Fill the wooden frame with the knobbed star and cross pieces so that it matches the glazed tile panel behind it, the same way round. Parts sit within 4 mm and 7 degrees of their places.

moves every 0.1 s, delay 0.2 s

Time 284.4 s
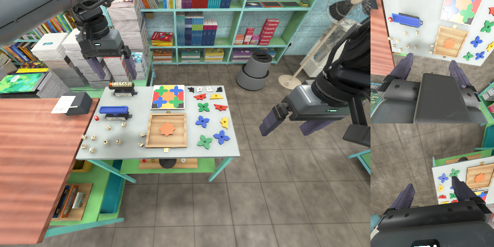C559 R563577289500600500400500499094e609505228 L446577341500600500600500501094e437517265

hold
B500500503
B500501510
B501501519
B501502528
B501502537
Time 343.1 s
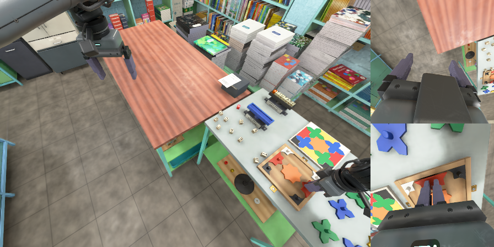C557 R620646273500600500411500455011e640539213 L441574346500600500600500503094e433514270

R500500500
R500502500
R500504500
R501505499
R501506499
R500505499
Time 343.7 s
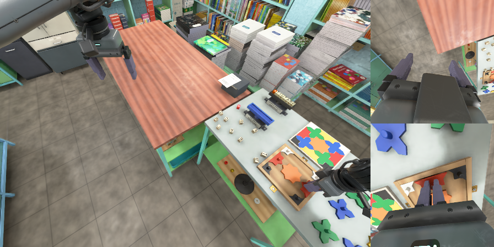C557 R620647273500600500411500455011e640539213 L441574346500600500600500503094e433514270

R500503500
R500501500
hold
hold
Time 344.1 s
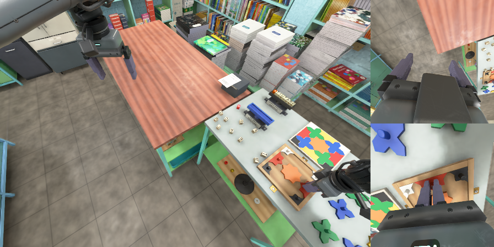C557 R621649273500600500411500455011e640540213 L441574346500600500600500503094e433514270

R500500500500500500518
hold
hold
hold
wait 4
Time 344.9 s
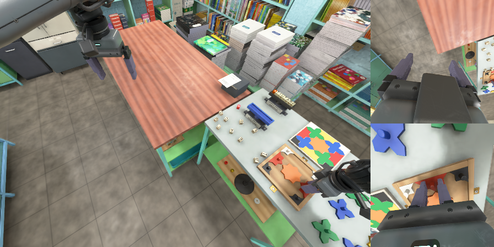C557 R621649273500600500411500455029e640540213 L441574346500600500600500503094e433514270

R500496500
R500491499
R503487497
R507486492500499500500
R516491483500498500500
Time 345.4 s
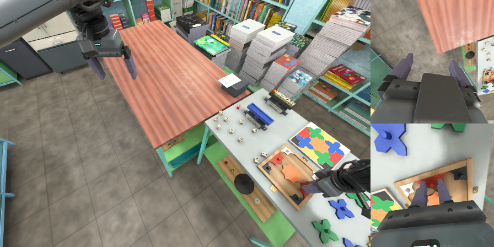C557 R621647273500600500411500455029e639537212 L441574346500600500600500503094e433514270

R524496475500498500500
R530498468500497500500
R535499463500497500500
R537500461500497500500
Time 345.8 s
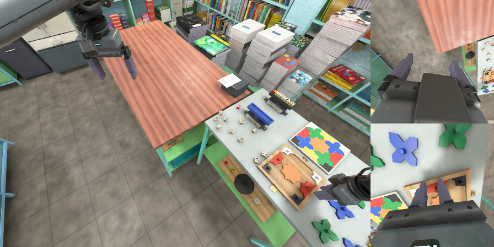C557 R629643264500600500412500453029e635528203 L441574346500600500600500503094e433514270

R537500460500497500500
R536500461500498500500
R536500461500498500500
R534500464500497500500
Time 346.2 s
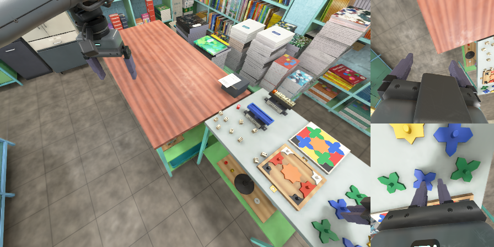C557 R646643247500600500414500449029e629521194 L441574346500600500600500503094e433514270

R530500468500497500500
R521502477500498500500
R512504487500498500500
R505506494
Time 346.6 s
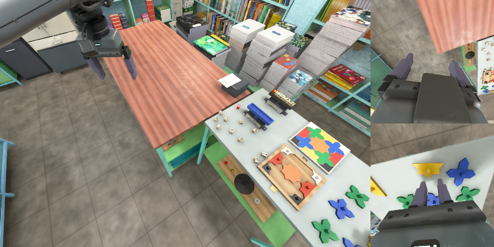C557 R659643233500600500416500446029e627519190 L441574346500600500600500503094e433514270

R502506498
hold
hold
hold
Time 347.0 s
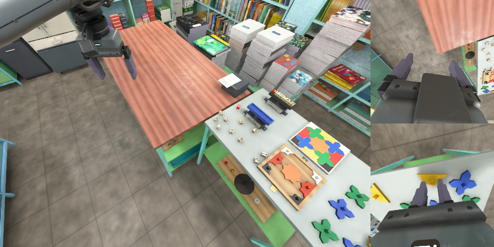C557 R662645229499600501417500444029e628520190 L441574346500600500600500503094e433514270

R499505500
R499510501
R499511501
R500510500
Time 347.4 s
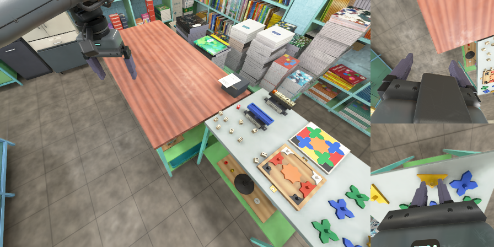C557 R662648230499600500417500444029e629522190 L441574346500600500600500503094e433514270

R500506500
R500502500
hold
R500500500500500499472
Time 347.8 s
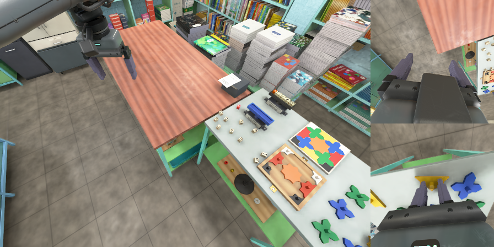C557 R662651230500600500417500444029e630523191 L441574346500600500600500503094e433514270

hold
hold
hold
hold
hold
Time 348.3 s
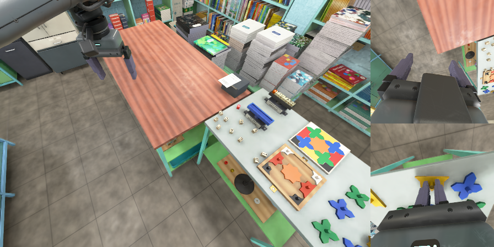C557 R662651230500600501417501444011e630523191 L441574346500600500600500503094e433514270

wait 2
R500495500
R500489500
R500483501499498501500e492488501
R498481503499495501500e490486502
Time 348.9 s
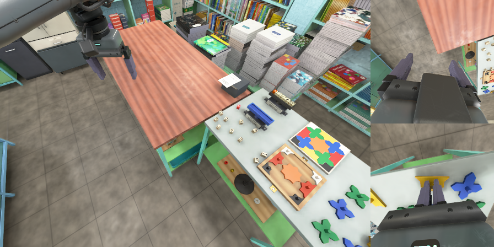C557 R662649230501600500417501444011e629522190 L441574346500600500600500503094e433514270

R496482508500490500500e491488503
R493486514500486500500
R489492520500483500500
R487498524500482500500
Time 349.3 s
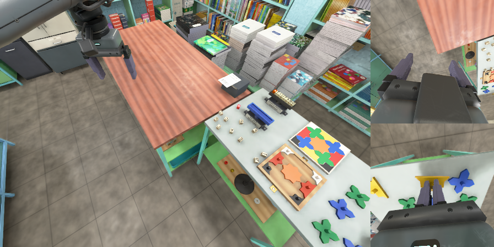C557 R661641232500600500424500435011e625516192 L441574346500600500600500503094e433514270

R486501525500482500500
R486501526500482500500
R486500526501483500500
R486499526501483500500
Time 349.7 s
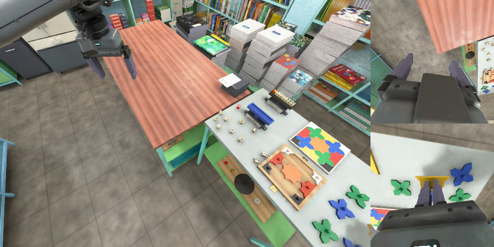C557 R655640243500600500445500417011e626516198 L441574346500600500600500503094e434514270

R486500526500482500500
R486500526500482501500
R486500526500482501500
R486500526500482500500
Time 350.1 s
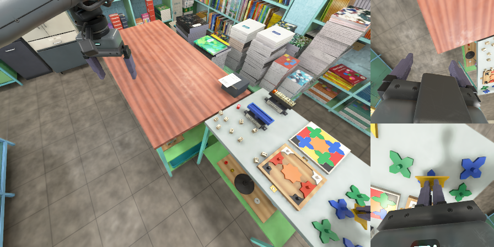C557 R649640253500600500466500406011e627517202 L441574346500600500600500503094e434514270

R486500526500482500500
R487500526500482500500
R487500526500483500500e501502521
R486500526501483500500
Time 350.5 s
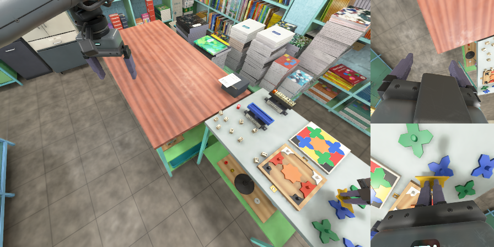C557 R642640264500600500494500400011e629519210 L441574346500600500600500503094e434514270

R486500526501482500500
R486500526500482500500
R486500526500482500500
R486500526500482500500
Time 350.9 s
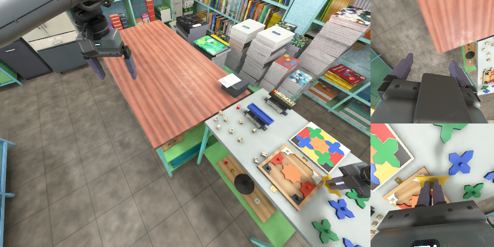C557 R636640276500600500521500402011e629520219 L441574346500600500600500503094e433514270

R486500526500482500500
R487500526501483500500
R488501523501483500500e490498523
R490502519500483500500e490497522
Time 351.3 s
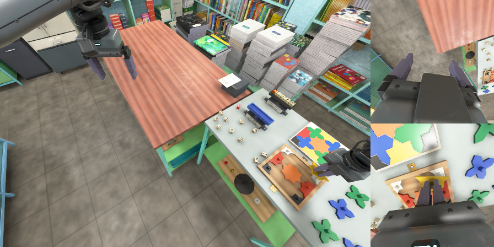C557 R629640289500600500551500414011e627521232 L441574346500600500600500503094e433514270

R493507513500486500500
R497512507500491500500
R499513502
R499510500501499500500
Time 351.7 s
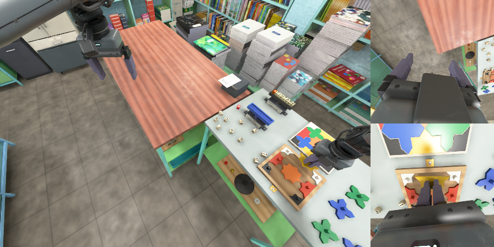C557 R625643296500600500569500428011e624522240 L441574346500600500600500503094e433514270

R500505500
hold
hold
hold
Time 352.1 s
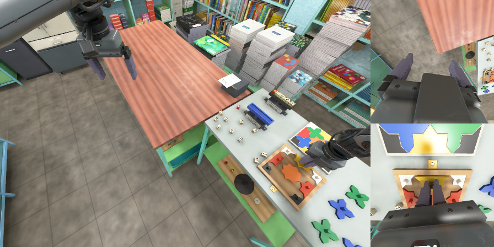C557 R625646297500600500571500429011e625524241 L441575346500600500600500503094e433514270

R500502499
R500503499
R500504500
R501505501
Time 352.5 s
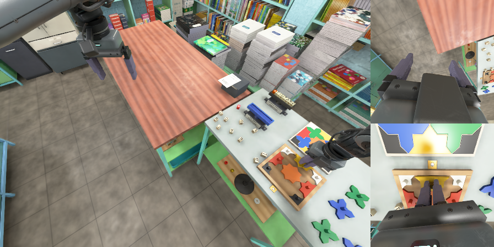C557 R625647296500600500571500429011e625524241 L441574346500600500600500503094e433514270

R501506501
R501505501
hold
hold
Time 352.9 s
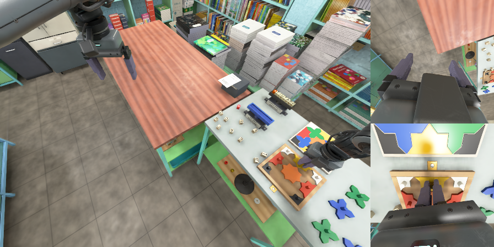C557 R625649297500600500571500429011e625525242 L441574346500600500600500503094e433514270

hold
R501500500500500500517
hold
hold
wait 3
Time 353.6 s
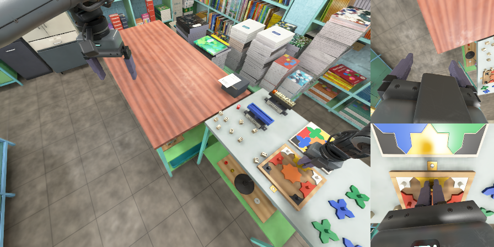C557 R625649297500600500571500429014e625526242 L441574346500600500600500503094e433514270

R499500500
hold
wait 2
R500496500
R501491500
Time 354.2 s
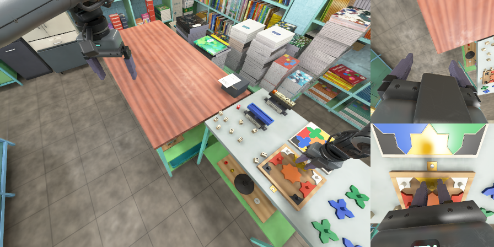C557 R625649297500600500571500429028e625526242 L441574346500600500600500503094e433514270

R504487498
R509487495
R519491490
R530496485
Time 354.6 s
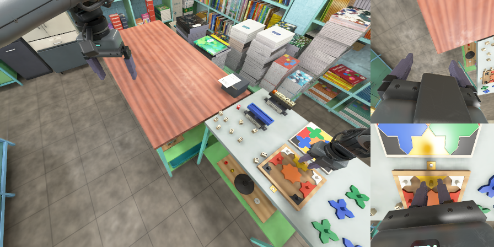C557 R627644296500600500571501429028e625523239 L441574346500600500600500503094e433514270

R539499480
R544500477
R546500476e504500487
R546500476500501499500
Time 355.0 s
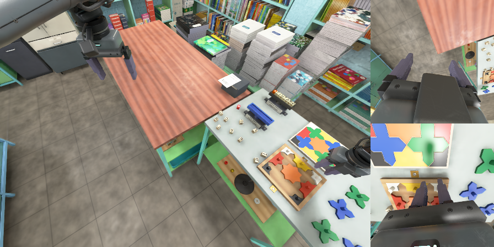C557 R643643288499600500571501429028e628523231 L441574346500600500600500503094e433514270

R547500476
R546500476
R546500476
R546500476
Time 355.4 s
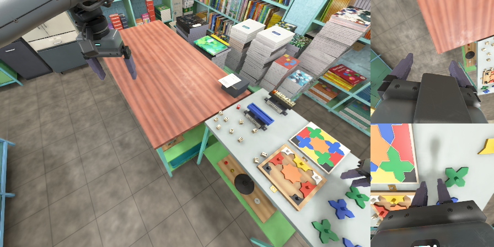C557 R664643277500600500570500429028e630524227 L441574346500600500600500503094e433514270

R546500476
R546500476
R542500478500501500500
R537500481
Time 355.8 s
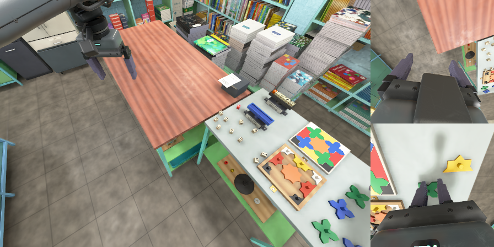C557 R683643268500600500570500429028e633528225 L441574346500600500600500503094e433514270

R527502486
R516505492
R507506497
R502506499
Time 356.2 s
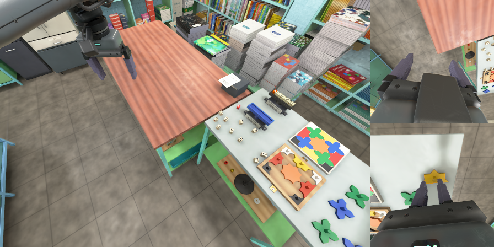C557 R698644260500600500569501428028e636535225 L441574346500600500600500503094e433514270

hold
hold
hold
R500505501
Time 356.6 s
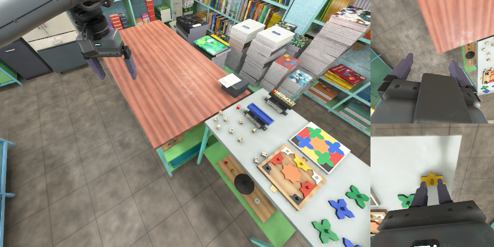C557 R698646260500600500569500428028e637536225 L441574346500600500600500503094e433514270

R500510500
R499511500
R500510500
R500506500
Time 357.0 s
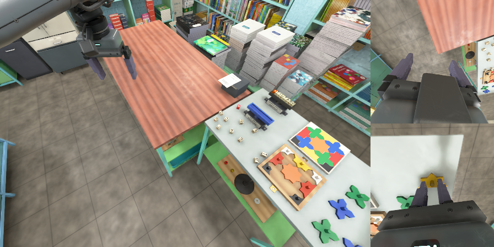C557 R698649260500600500569500428028e638538226 L441574346500600500600500503094e433514270

R500502500
hold
R500500500500500500472
hold
hold
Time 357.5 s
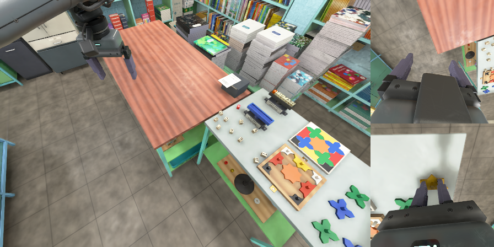C557 R698651260500600500569500428028e638540226 L441574346500600500600500503094e433514270

hold
hold
hold
hold
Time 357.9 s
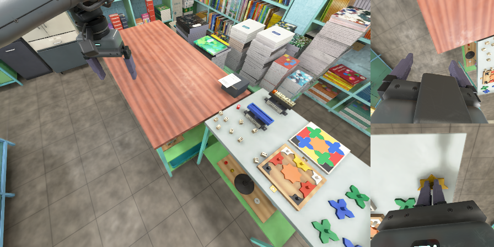C557 R698651260500600500569500428011e638540226 L441574346500600500600500503094e433514270

hold
R500495500
R500489500
R498483501
R494480501
R483482503
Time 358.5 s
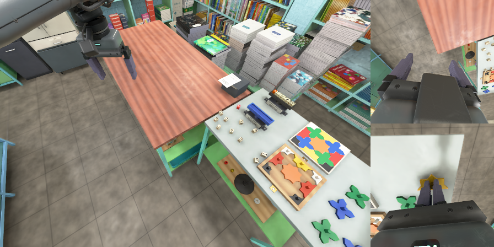C557 R698646260500600500569500428011e637536225 L441574346500600500600500503094e433514270

R472487505
R460493508499501500500
R452498509
R448500509500501501500e489480493
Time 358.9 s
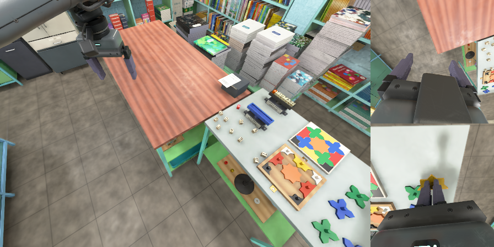C557 R686640262500600500569500428011e633526222 L441574346500600500600500503094e433514270

R447500510
R448500510500501500500
R448500510
R447500510500501501500
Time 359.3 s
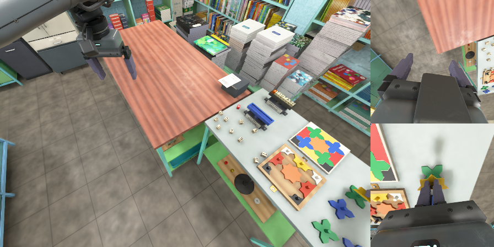C557 R662640266501600500568500426011e628519219 L441574346500600500600500503094e433514270

R448500510
R448500510
R448500510500501500500e495496506
R447500510e495497509
